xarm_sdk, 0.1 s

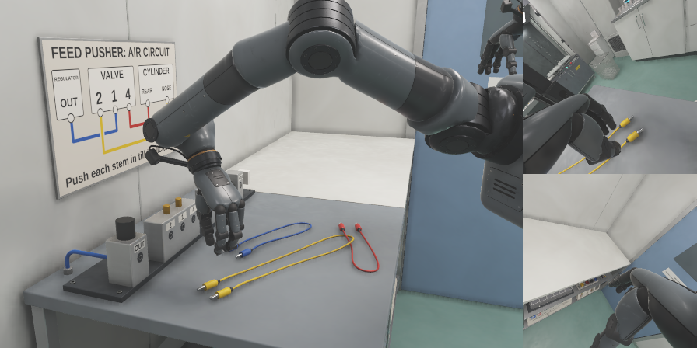R 536 -151 379, 0 0 -100, 100 0 0, 96, tips 17 -13 122, 29 106 124, 6 107 125, -18 107 121. L 170 620 84, 4 2 -100, 84 54 4, 21, tips 16 -28 124, 25 -65 125, 6 -65 125, -13 -40 67. Base. Camera -625 645 430, 96 -13 -26, -13 -99 0
right.set_servo_cartesian([535.6, -151.1, 378.8, -180.0, 0.0, 90.0])
right.set_gripper_position(850)
right.move_thumb(16.8, -12.7, 121.9)
right.move_index(29.1, 105.9, 123.5)
right.move_middle(5.6, 107.0, 124.6)
right.move_ring(-18.0, 106.8, 121.1)
left.set_servo_cartesian([170.3, 620.0, 84.1, 177.6, 0.0, 122.6])
left.set_gripper_position(186)
left.move_thumb(16.4, -27.9, 124.0)
left.move_index(25.2, -65.3, 124.7)
left.move_middle(5.6, -65.5, 124.7)
left.move_ring(-13.1, -40.3, 66.8)
base.move(0.0, 0.0, 0.0)

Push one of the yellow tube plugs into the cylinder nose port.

right.set_servo_cartesian([535.5, -151.2, 378.9, -180.0, 0.0, 90.1])
left.set_servo_cartesian([166.2, 623.2, 68.9, 177.8, -0.1, 122.9])
left.set_gripper_position(191)
left.move_thumb(16.3, -27.9, 124.0)
left.move_index(24.8, -65.4, 124.7)
left.move_middle(5.6, -65.6, 124.7)
left.move_ring(-13.1, -40.2, 66.9)
